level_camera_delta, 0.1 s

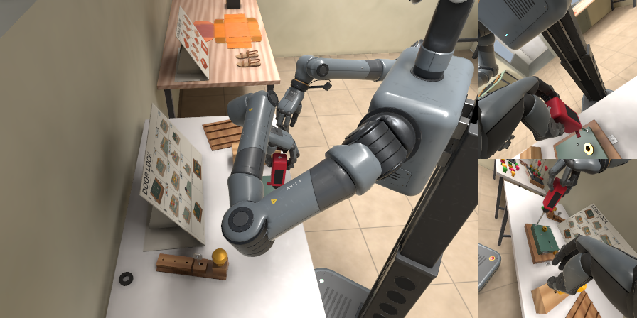R 178 802 1024, -1 100 0, -68 -1 -74, 24, tips 17 26 124, 25 67 125, 6 67 125, -13 40 67. L 118 739 758, 2 100 -1, -100 2 -7, 35, tips 8 -20 123, 26 -70 125, 6 -73 125, -14 -43 56. Base. Camera 1005, 0 69 73, 100 1 0

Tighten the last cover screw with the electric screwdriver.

R500500500500500500501t500499500i500500500r500500500 L500501501500500500485t506468490i499515496m501517494r500500500 B500500500
